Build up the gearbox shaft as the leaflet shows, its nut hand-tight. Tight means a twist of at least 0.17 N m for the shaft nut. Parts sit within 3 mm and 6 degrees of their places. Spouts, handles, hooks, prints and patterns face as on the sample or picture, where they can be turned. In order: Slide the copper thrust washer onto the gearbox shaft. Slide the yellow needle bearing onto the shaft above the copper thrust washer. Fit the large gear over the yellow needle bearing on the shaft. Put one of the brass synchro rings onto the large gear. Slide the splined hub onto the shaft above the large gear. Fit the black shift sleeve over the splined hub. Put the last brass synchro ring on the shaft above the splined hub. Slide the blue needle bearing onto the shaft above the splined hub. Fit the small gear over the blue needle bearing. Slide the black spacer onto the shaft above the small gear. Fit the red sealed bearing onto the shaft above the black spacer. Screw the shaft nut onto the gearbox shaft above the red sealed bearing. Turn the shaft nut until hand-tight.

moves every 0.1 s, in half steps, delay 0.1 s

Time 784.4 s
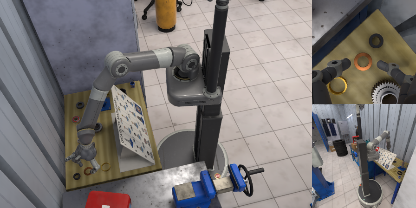C549 R379872452482595475416499554060t500458667i530625657m500540669r470624657e441729507

hold
hold
hold
R502516500t500503497m500495493
R502530500t500505492
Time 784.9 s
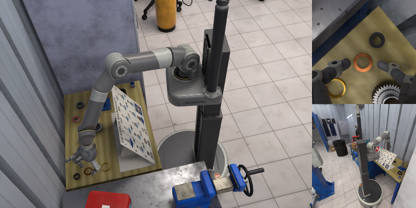C549 R379873452482595475416498554059t500458667i530625657m500540669r470624657e440731506

R500530502m500495492
R498520502m500496496
Rm500496498
Rt500501500m500495500
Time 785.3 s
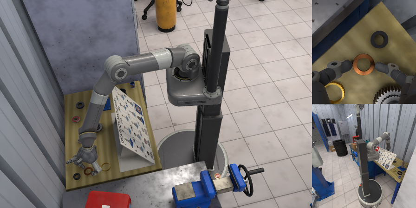C549 R379878452482595474416499554048t500463658i530625657m500533660r470625657e439734506

Rt500502500m500495500
Rt500503501m500495500
R500502502t500500502m500495500
R500500502t500502501i500499501m500496498r500498502
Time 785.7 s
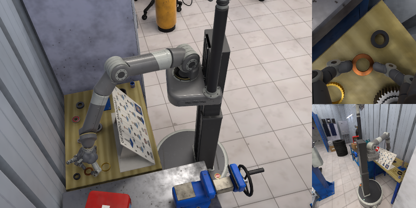C549 R379879452482595475416498554043t500463658i530625657m500530660r470625656e440734506

R500498502t500503500i500494505m500494497r500493506
R500496502t500505498i500493506m500493497r500493506
R500494500t500506497i500493506r500493506
R502492500i500492506m500492497r500492506
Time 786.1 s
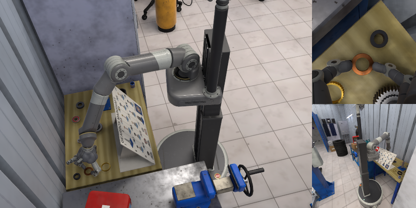C549 R379878453482595475416498554043t500463659i530620661m500529660r470622659e440733506

R502494500t500507497i500492506r500492506
Ri500492506m500490496r500492506
Rt500507497i500492505m500489495r500492506
Rt500508497i500492505m500488495
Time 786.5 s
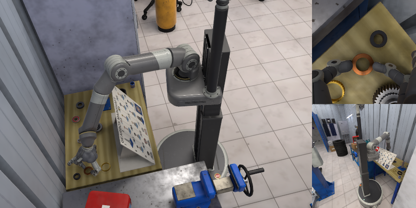C549 R379877453482595475416498554043t500463658i530611668m500529660r470616664e440732506

R500498500i500493504r500492505
R500484500i500492504r500492505
R498466502500504498500r500492505
R486444516500514498500i500494503r500492505
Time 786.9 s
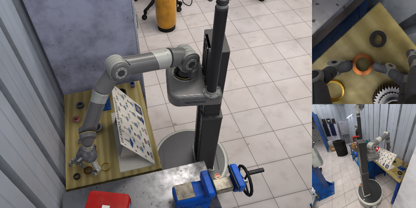C549 R379874453482595475416498555043t500463658i530602673m500529660r470609669e441729506

R476432532500524498500i500494503r500492505
R468436545502532498500r500492505
R469450551502536498500r500493504e518462499
R471460553502538500500e516468500
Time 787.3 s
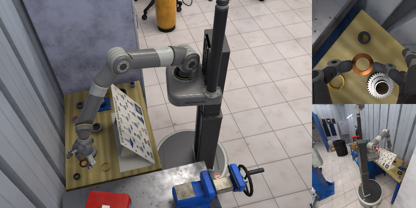C549 R374861460478596480429499570043t500463658i530595676m500529660r470601674e445719507

R476464558502538498500
R483468561504538497500
R487470561504536497500
R495474561502536498500
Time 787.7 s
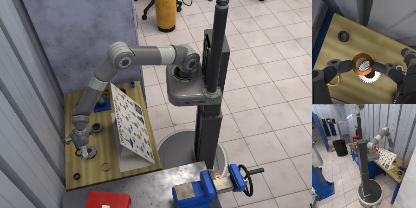C549 R369854473475596488452499588043t500463658i530595676m500529660r470598675e448713506

R500476567502538498500
R504478570502538498500
R508480570502538498500
R510482569502538498500
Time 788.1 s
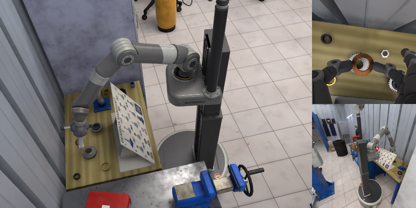C549 R369848489474597496479499598043t500463658i530595676m500529660r470598676e452708506

R512482571502536498500
R515484573502536498500
R517484572502538498500
R516484570502538498500
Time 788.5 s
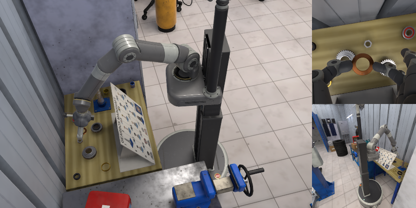C549 R372845504476597503508499600043t500463658i530595676m500529660r470598676e455703506

R514482569500538498500
R514480569500538498500
R512482571502536498500
R512482569502536500500
